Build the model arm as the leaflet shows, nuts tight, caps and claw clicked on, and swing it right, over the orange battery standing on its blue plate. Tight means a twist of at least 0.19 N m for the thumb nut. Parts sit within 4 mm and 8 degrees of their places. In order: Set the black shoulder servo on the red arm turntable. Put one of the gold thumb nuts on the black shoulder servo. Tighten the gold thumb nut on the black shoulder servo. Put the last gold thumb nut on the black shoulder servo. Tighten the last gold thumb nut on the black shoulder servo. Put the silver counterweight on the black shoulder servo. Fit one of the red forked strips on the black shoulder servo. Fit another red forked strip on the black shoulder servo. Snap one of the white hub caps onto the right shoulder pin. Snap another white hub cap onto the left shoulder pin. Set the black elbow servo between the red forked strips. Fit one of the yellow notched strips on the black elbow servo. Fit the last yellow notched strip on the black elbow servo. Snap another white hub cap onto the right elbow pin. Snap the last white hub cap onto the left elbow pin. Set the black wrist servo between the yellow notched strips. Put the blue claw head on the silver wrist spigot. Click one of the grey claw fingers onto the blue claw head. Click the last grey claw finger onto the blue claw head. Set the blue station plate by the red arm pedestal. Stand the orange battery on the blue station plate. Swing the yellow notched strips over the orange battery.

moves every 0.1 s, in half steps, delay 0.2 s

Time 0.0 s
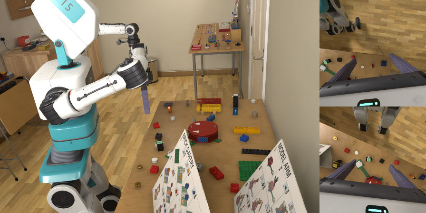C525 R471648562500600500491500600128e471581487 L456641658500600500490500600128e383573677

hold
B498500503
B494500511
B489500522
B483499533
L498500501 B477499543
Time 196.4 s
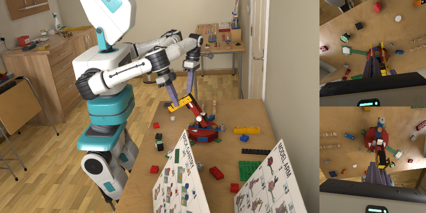C525 R523650595482598492462486408000e491586539 L508660586529595488540499592002e512593665

L503500509
L505500510
L505500512
L505500512
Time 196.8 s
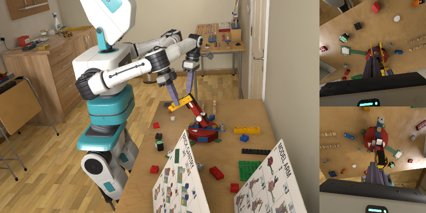C525 R522650594482598493462486408000e491586538 L508660587529595488541499591002e512594667

hold
L503500505
hold
hold
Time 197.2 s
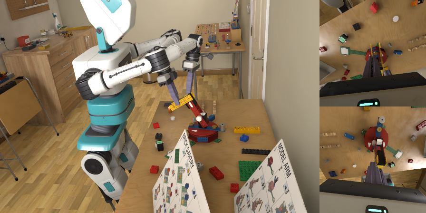C525 R523650594482598493462487408000e491586538 L509660588528595488541500591002e512594669

L501500502500496500512
L502500501
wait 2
L501500502
hold
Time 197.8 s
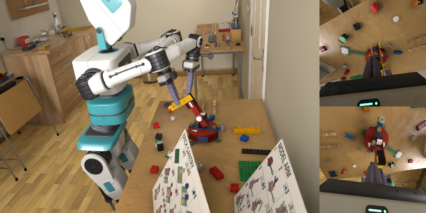C525 R522650594482598493462486408000e491586538 L509660588528595488540500592010e512594668

hold
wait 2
R507494512 L494482500
R512486522499504498500 L488464505
R507474512497514491500 L486456512
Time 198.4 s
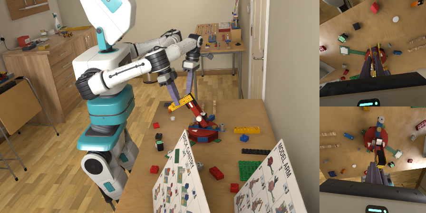C525 R522650594482598492462486408000e491586538 L509660589529595488539499592014e512594668

R498462487496522486540 L487458521
R487450454494526486540 L493474538
R476444428494528486540 L497496558502498507500
R467444409492530485540 L501516580504490520500
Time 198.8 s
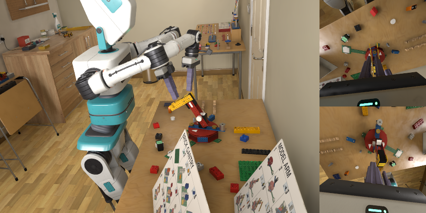C525 R524645595487599492453486413000e490582539 L506651591529595488539500592014e511589671

R460450392490532484536e454446398 L501532594505484531500
R454460382488532486500 L501538594506482535500
R451468379487530488500 L502536584506482535500
R452478377486530490500 L501528567506486529500
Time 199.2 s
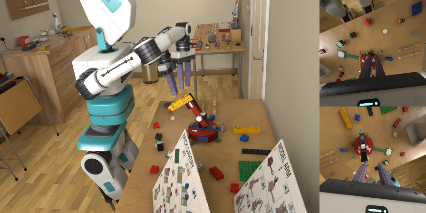C525 R517633576498599488433489427045e482570519 L506654608516598492533503594014e506594688

R452488375486530492500 L499520550504490520500
R450498374486528492500 L501510525502494509500
R448504374486528492500 L500502506501498502500
R448512374485528493500e419498429 L500500500e501492498
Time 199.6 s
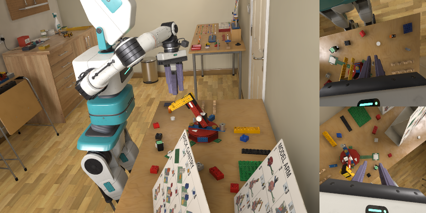C525 R506628549504598479417491445045e468565497 L507660623495600495522506597014e500601701

R450520376485526493500e415502437
R449528378485526495500e423524437
R451536379485526495500e429544439
R451542381485526495500e429556443
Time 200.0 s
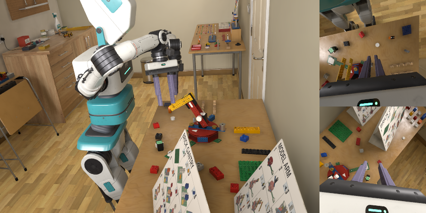C525 R495630522505595469407493464045e450566480 L507661624494600496521506598014e499600701

R450546382484526497500e430564447
R451552385484524497500e428572453
R453558387482524497500
R453562392484524497500
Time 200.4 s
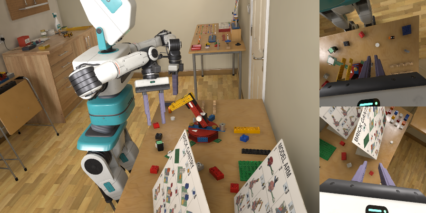C525 R484639496502591458401495484045e433579467 L507660624494600496521505598014e499600701

R453566394484522499500
R454572396484522499500
R455576399484522499500
R455580401483522501500
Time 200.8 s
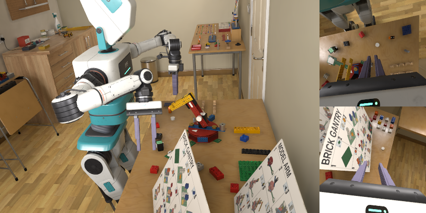C525 R473652472496586449400496502045e417597461 L507661624494600496521505598014e499600701

R454582404485524502500e455532505
R455586407485524502500e470514503
R458590412485522502500e490502499
R463588422485522502500
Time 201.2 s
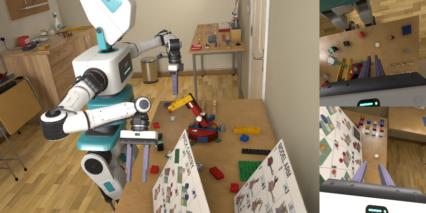C525 R464670451486580442402498521045e404609461 L507660624494600496521505598014e499600701

R468580434485520502500
R478562454489516503500
R487542475493510502500e528502498
R493520489e510506501
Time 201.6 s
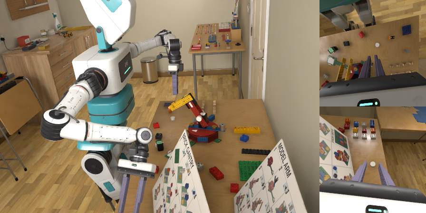C525 R455689434474573437407500537045e406609461 L507661624494600496521505598014e499600701

Re498504499
hold
hold
R498516493
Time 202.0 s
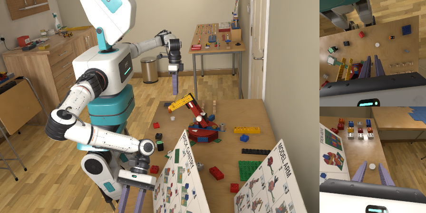C525 R453694431471571436409500542045e410609460 L507660624494600496521505598014e499600701

R495530488
R495530488
R497526491
R497516495
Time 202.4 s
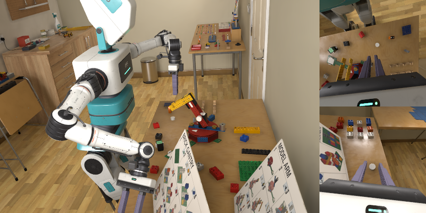C525 R453698429471571436409500541045e411609460 L507661624494600496521505598014e499600701

hold
hold
R500500500500500500494
hold
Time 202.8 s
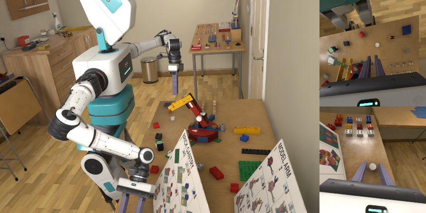C525 R452701428471571436409500541045e413609460 L507661624494600496521505598014e499600701

hold
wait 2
R500500500500500500494
hold
R500500500500500500494
